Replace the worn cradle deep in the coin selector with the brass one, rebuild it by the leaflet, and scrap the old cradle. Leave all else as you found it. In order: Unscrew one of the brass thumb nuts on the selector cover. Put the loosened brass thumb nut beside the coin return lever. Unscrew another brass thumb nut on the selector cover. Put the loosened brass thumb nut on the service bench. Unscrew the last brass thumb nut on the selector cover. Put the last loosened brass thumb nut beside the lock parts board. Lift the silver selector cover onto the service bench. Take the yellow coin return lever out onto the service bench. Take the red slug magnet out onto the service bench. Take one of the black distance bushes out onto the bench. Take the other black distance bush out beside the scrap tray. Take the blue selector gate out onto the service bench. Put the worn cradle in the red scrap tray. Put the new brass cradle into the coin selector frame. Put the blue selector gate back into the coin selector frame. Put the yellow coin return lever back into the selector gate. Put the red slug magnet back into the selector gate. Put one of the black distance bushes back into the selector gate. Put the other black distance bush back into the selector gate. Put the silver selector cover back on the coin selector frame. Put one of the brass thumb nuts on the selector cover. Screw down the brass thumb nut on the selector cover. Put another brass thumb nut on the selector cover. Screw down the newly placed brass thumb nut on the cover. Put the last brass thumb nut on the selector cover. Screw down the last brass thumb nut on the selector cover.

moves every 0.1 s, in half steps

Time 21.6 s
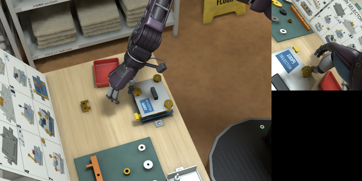C554 R483757432499600499418499443036t509516604i520565605m505565605r491534555l482533550e529697505

R512500478
R519500482t502498500
R525498490t501498500
R525498499t501496500
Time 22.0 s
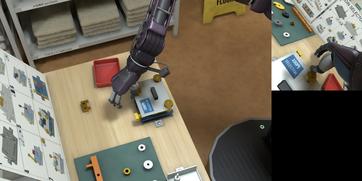C554 R485757428499600499418499443035t513517604i520565605m505565605r491534555l482533550e529697503

R524500509
R521500519t499494500e507496520
R511500524t498493500e508494524
R501500525t496494500
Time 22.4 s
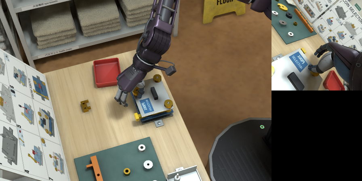C554 R489757430499600499418499443038t518514604i520565605m505565605r491534555l482533550e530696506

R490500526t493495500
R481500524t491501500
R487498520t491506500
R502498521t495510500
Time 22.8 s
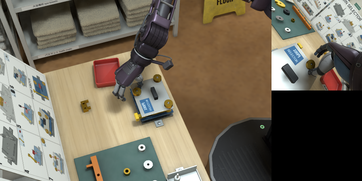C554 R487757435499600499418499443045t510507604i520565605m505565605r491534555l482533550e531697510

R522496515t500508500
R531496504t503504500
R529496494
R518498489t503500500
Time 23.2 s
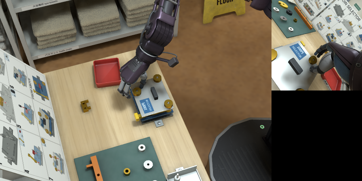C554 R492756437499600499418499443038t511514604i520565605m505565605r491534555l482533550e532696513

R510498492
hold
hold
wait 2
Rt500504500i500496500m500496500
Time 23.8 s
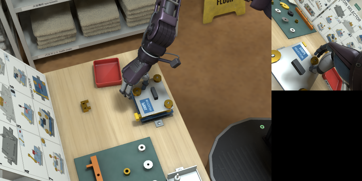C554 R492756436499600499418499443038t513514604i520565605m505565605r491534555l482533550e532696512

hold
Rt500504500i500496500m500496500
Rt500504500i500496500m500496500
Ri500496500m500496500
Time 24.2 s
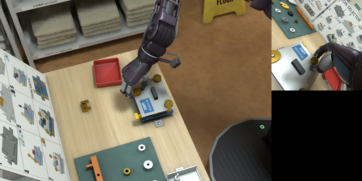C554 R492756436499600499418499443029t513518604i520560605m505560605r491534555l482533550e532696512

Rt500504500i500496500m500496500
Ri500496500m500496500
Rt500504500i500496500m500496500
Rt500499500i500496500m500496500
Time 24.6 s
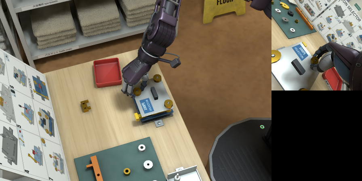C554 R493756436499600499418499443021t513521604i520555605m505555605r491534555l482533550e532696512

Ri500498500m500496500
Ri500501500m500496500
Rt500502500i500499500m500501500
Rt500508499i500496499m500498499r500500499l501500499
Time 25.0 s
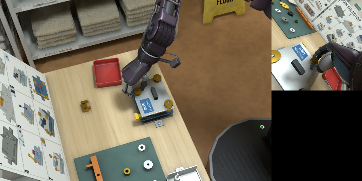C554 R492756436499600499418499443021t513519604i520554605m505552605r491534555l482533550e532696512

Rt501511498i500495499m500497498r500500497l501500498
R501500499500490500500i499495499m500495498
R501500499500464500500t501510497i499494498m500495498l501500498
R503498500500438500500t501512497i499493498m500494498r500500498l501500498
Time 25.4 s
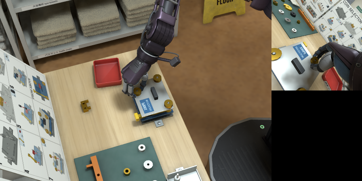C554 R492756436500600499424499436018t513522604i520553605m505552605r492534553l483533548e532697513

R503498500500424500500r500500498
R501498499500422500500t502514496i499492497m499493497r500500498l500500498
R500496500500422503500t502515496i498491497r500500498l500500498
R500490500499430501500t502516495m499492497r500500498
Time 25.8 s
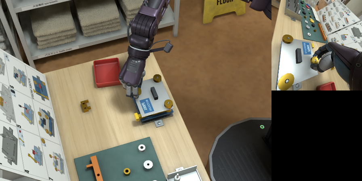C554 R492756436500600499466499406017t513522604i520553605m505551604r492534550l482533545e532702515

R501480499499456501500m500493497r500500498l500501498
R501470499r500501498e498492493
R503458500i499490497e503476497
R498454493500504500500
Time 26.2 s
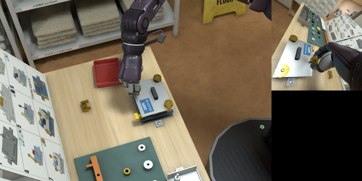C554 R492751436500600498485498401017t513522604i520553605m505551604r492534548l482534544e531702514

R487462469500518500500
R472478445501536499500
R458492421503552500500r500501499l500501499
R452508413501558501500
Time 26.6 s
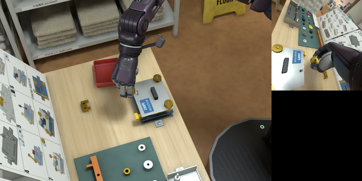C554 R487746427501600499464500407017t513522604i520553605m505551604r492535548l482534543e529697505

R458534419501552501500e484482407
R467562438500540500500e486502420
R483580465499524501500
R494584486
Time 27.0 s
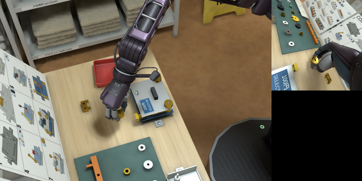C554 R480756414501600500439500420017t513522604i520553605m505551604r492535547l482535543e526697489

R500570497
R501550499
R504532498
R503520500
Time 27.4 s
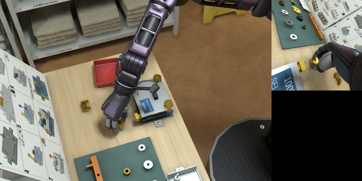C554 R479768414500600499439500421017t513522604i520553605m505551604r492535547l482535543e525702488

R503508500
hold
hold
Rt500511498i499494498m500496499
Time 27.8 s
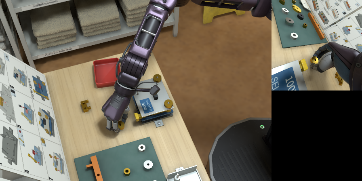C554 R479769414500600499439499421017t513522604i520553605m505551604r492535547l482535543e525703488

Rt500502500i500498500m500499500
Rt500499500i500502500m500501500
Rt500497500i500504500m500503500
Rt500494500i500508500m500509500r500500501l500500501
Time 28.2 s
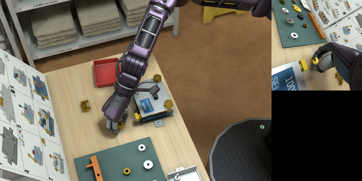C554 R479769414500600499439499421023t513519604i520556605m505554605r492535547l482535543e525703488

Rt500490500i500510500m500513500r500500503l500499502
Rt500495500m500510500r500499503l500499502
Rr500499506l500499505
Rl500500503
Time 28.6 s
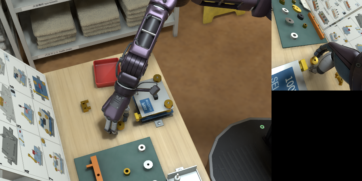C554 R479769414500600499439499421039t513513604i520565605m505565605r492534552l482533547e525703488

Rl500500502
R501492499r500500502l501499503
R501470499
R503446500l500500501e506466503
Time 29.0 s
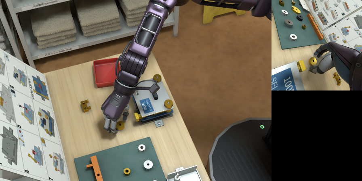C554 R479765414500600499439499421039t513513604i520565605m505565605r492534555l482532550e525702488

R503432500l500500501e507462504
R507428504501504501500
R518430516500512500500
R533434535500522500500
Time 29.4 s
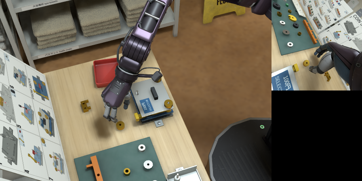C554 R481752416500600499435499424039t513513604i520565605m505565605r492534555l482533550e527694490

R554458560500536500500e527450565
R570478577500548500500e531462579
R578494587500554500500e529480581
R581496590500556500500e528498579
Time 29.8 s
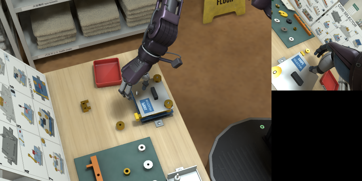C554 R495748432499600499414498449039t513513604i520565605m505565605r492534555l482533550e533686505

R581500590501556499500
R572508581501552499500
R552532558501536499500
R530550533501520499500
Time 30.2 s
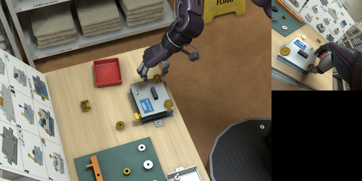C554 R507751446498600499403498477039t513513604i520565605m505565605r492534555l482533550e537687516

R513548512
R506530503
R503512500
R503504500
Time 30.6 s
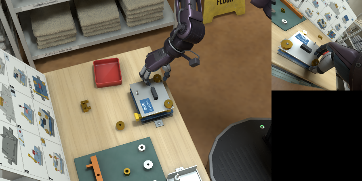C554 R508756447499600499402499479039t513513604i520565605m505565605r492534555l482533550e536691517

R501500499
hold
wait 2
R492500490501502501500
R484500482
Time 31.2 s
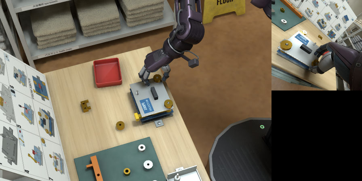C554 R507757446499600500402499480039t513513604i520565605m505565605r492534555l482533550e536691516

R478500485
R477500498e500498500
R486500512t499502500e506498514
R495498520t497505500e510502522
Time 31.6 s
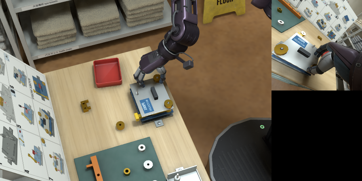C554 R503757446499600500402499480044t518508605i520565605m505565605r492534555l482533550e535690514

R496500526t494507500e511506526
R487500526t491508499e510506525
R480500522t488509499e507510520
R472502516t487513499e502514515
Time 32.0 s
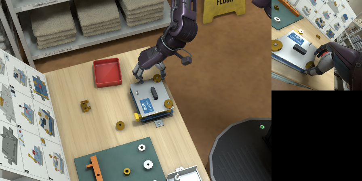C554 R502757450499600500402499480052t517500604i520565605m505565605r492534555l482533550e536692518

R469502502t486520499e496514502
R471500487t494521498e491512492
R486500477t501508499e489506485
R499498475t505497501e491500481
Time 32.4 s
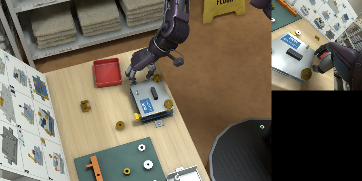C554 R497757448499600500402499480032t508521603i520565605m505565605r492534555l482533550e535694517

R506498476t505493502e492496482
R512498478t504494501e494496486
R519500485e497496492
R524500492t501498500
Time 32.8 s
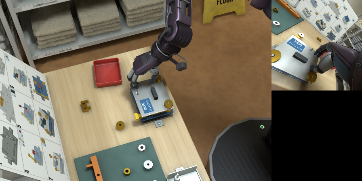C554 R499757444499600500402499480035t512518604i520565605m505565605r492534555l482533550e534693513

R526500502t501496500
R526500510t500494501
R521500519t499491501
R514502526t496488501
